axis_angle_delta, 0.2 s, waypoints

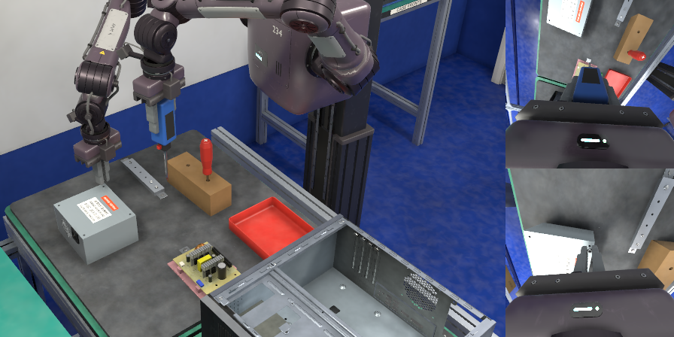R 558 -105 114, 0 0 -100, -93 -36 0, 8. L 468 83 358, 0 0 -100, -93 -38 0, 42. Base. Camera 971 1229 1183, -43 -67 -61, -85 53 2

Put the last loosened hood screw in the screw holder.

right position: -0.4 -0.3 0.1; gripper: 0.0
left position: 0.0 0.0 0.1; gripper: 3.2
base: 0.0 0.0 0.0
